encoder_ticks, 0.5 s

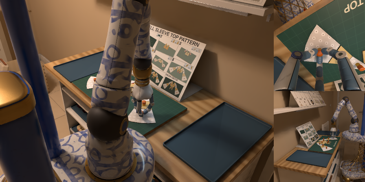R joints -23 22 10 132 -8 27 6, 344 177 44, 0 0 -100, 83 55 0, 11, tips 0 -13 146, 13 7 146, -11 7 145. Torso joints 508. Base. Camera -204 -431 693, 54 63 -55, 76 -65 0
1786,2294,2161,3551,1951,2351,2120,11,0,-13,146,13,7,146,-11,7,145,508,0,0,2048

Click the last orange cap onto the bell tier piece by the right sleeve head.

1788,2284,2165,3550,1955,2361,2117,0,0,-12,145,11,6,145,-9,6,145,508,0,0,2048
